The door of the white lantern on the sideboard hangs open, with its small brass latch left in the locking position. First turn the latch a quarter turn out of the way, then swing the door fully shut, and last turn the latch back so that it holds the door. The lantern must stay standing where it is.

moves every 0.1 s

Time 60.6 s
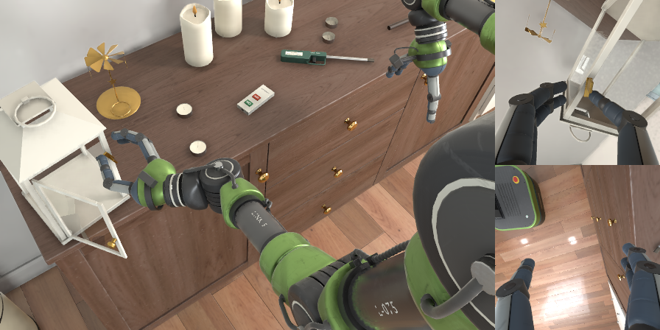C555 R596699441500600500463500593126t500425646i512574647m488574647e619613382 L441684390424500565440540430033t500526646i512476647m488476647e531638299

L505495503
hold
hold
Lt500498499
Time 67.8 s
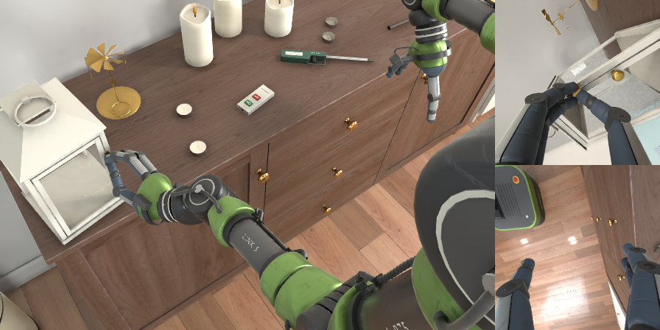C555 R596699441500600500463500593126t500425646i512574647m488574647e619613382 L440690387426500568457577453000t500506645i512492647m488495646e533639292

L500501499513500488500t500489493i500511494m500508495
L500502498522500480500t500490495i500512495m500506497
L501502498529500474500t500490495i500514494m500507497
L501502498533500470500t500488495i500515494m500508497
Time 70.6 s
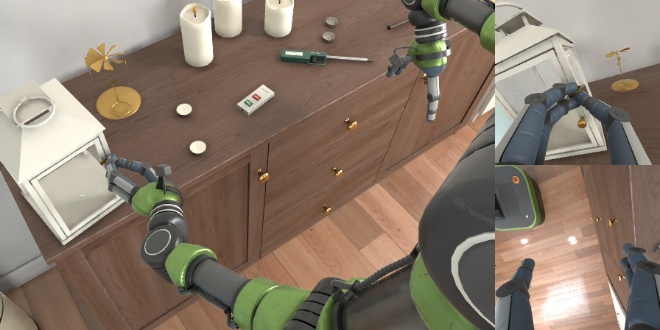C555 R595699441500600500463500593126t500425646i512574647m488574647e619613382 L441692387427497568559547566000t500503643i512492647m488499644e528638291

L500502499489499508500t500510500i500494498m500486501
L500501499491499507500t500518502i500482500m500478502
L502501498493500505500t500526503i500480500
L505500494496500503500i500483501m500483502
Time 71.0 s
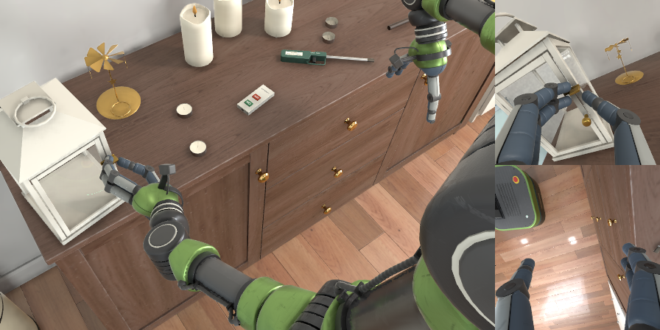C555 R596699441500600500463500593126t500425646i512574647m488574647e619613382 L441692387427498568554558561015t500515644i512482646m488485645e529639290

L511499489t500510501i500493500
L519499480
L526499473
L530499469
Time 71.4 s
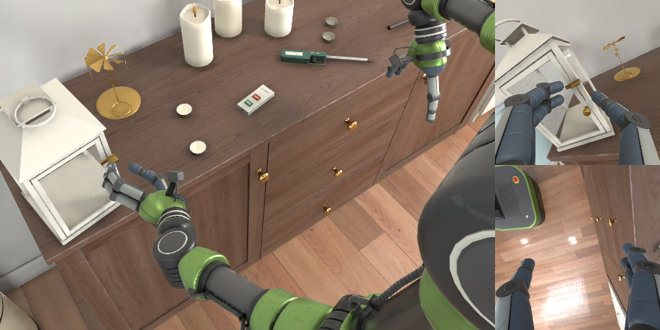C555 R595699441500600500463500593126t500425646i512574647m488574647e619613382 L446693382427498568554560559040t500529645i512471646m488472646e535640285

L531499468
L526499473
L519499480
L511499488
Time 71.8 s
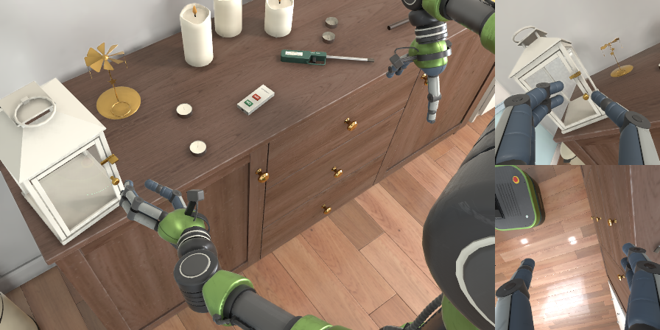C555 R596699441500600500463500593126t500425646i512574647m488574647e619613382 L455692373427498568554560559041t500529646i512471646m488472646e544640277

hold
hold
L501499499
hold
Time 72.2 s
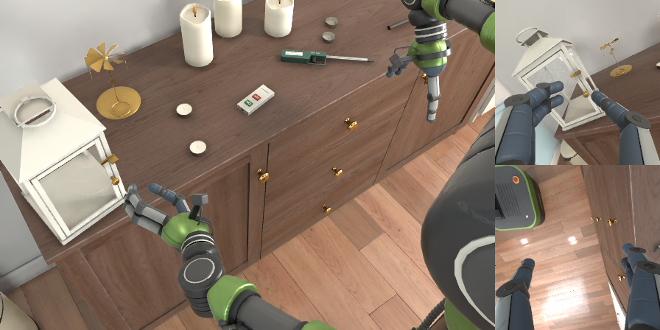C555 R596699441500600500463500593126t500425646i512574647m488574647e619612382 L456692372427498568554560559041t500529646i512471646m488472646e546640276

hold
hold
hold
hold
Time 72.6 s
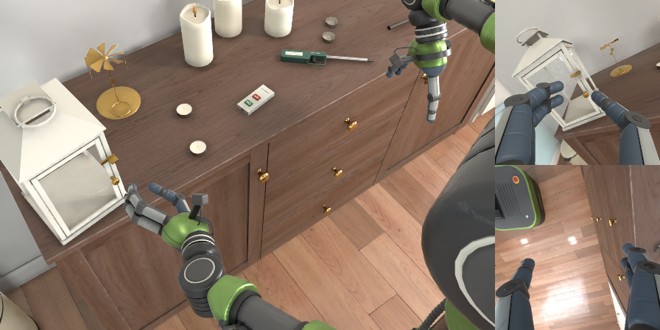C555 R596699441500600500463500593126t500425646i512574647m488574647e619613382 L456692372427498568554560559041t500529646i512471646m488472646e546640276

hold
hold
hold
hold
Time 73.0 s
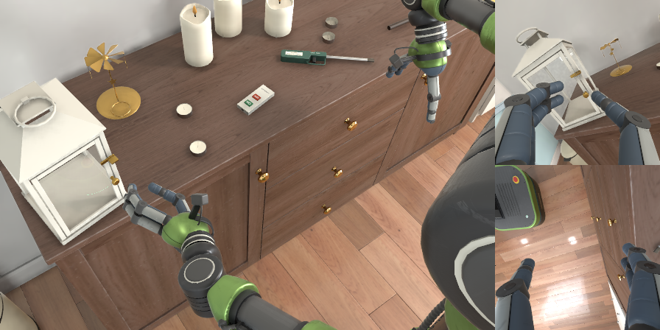C555 R596699441500600500463500593126t500425646i512574647m488574647e619613382 L456692372427498568554560559041t500529646i512471646m488472646e546640276

hold
hold
hold
hold
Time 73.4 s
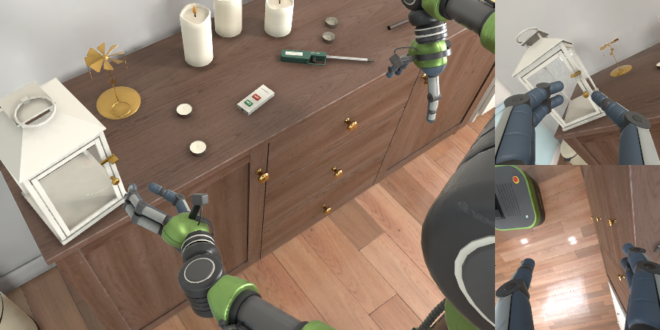C555 R596699441500600500463500593126t500425646i512574647m488574647e619613382 L456692372427498568554560559041t500529646i512471646m488472646e546640276

done
